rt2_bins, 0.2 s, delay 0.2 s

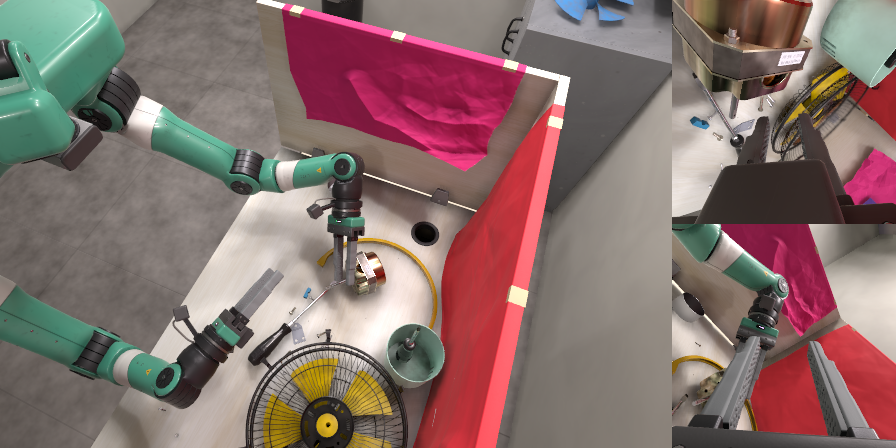R 407 52 984, 26 96 11, 53 -24 81, 48. L 513 154 854, 28 -73 -62, 78 -20 59, 28. Base. Camera 641 -186 1714, -20 46 -86, 92 39 0

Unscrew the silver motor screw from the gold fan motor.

0 128 128 128 128 128 128 103 122 131 126 129 121 117 165 128 128 128
